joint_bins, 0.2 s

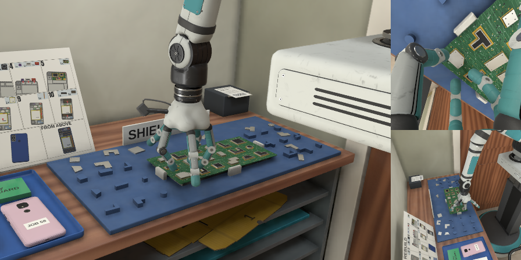R joints -3 50 115 0 15 108, 502 20 60, 0 0 -100, -25 -97 0, 41, tips 0 -29 147, 111 -36 131, 16 23 146, -17 22 146, -111 -36 131. Torso joints 888. Base. Camera -129 624 474, 66 -66 -36, -69 -72 5

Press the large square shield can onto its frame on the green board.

129 124 117 128 142 139 66 128 128 128 129 128 127 128 128 128 128 128 128 128 128 128 128 128 128 128
